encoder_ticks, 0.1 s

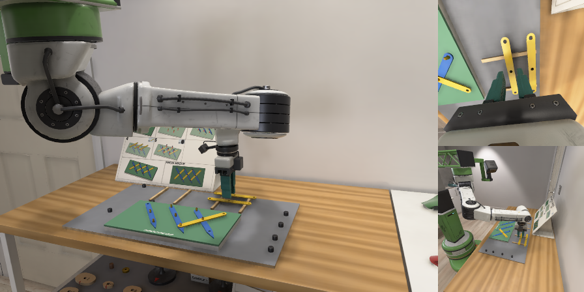R joints 50 83 -101 84 -96 79 -60, 841 -55 50, 0 0 -100, 100 8 0, 27. Torso joints 415. Base. Camera -76 -484 461, 87 43 -25, 44 -90 -4
2622,2994,899,3004,957,2941,1368,27,415,0,0,2048

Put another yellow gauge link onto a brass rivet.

2620,2985,892,2996,950,2933,1371,27,415,0,0,2048
